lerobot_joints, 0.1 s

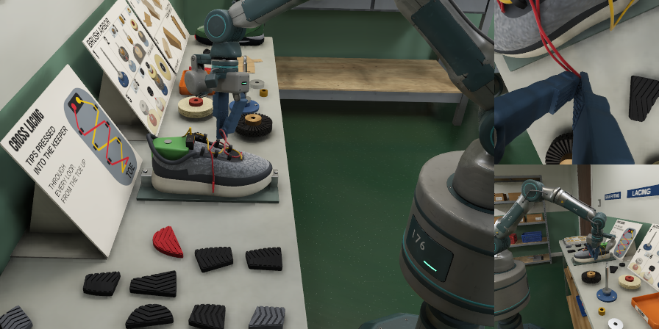R joints 41 41 82 19 65 99, 540 -341 921, 11 30 -95, 52 -83 -20, 0. Torso joints 118. Base. Camera 849 650 1502, -29 -79 -54, -94 34 2
{"j1.pos": 40.8, "j2.pos": 40.7, "j3.pos": 81.6, "j4.pos": 19.3, "j5.pos": 65.4, "j6.pos": 99.3, "grip.pos": 0, "t1.pos": 118.4, "forward.pos": 0.0, "left.pos": 0.0, "turn_left.pos": 0.0}

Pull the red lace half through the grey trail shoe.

{"j1.pos": 41.1, "j2.pos": 42.0, "j3.pos": 82.8, "j4.pos": 22.0, "j5.pos": 64.2, "j6.pos": 97.5, "grip.pos": 0, "t1.pos": 118.4, "forward.pos": 0.0, "left.pos": 0.0, "turn_left.pos": 0.0}
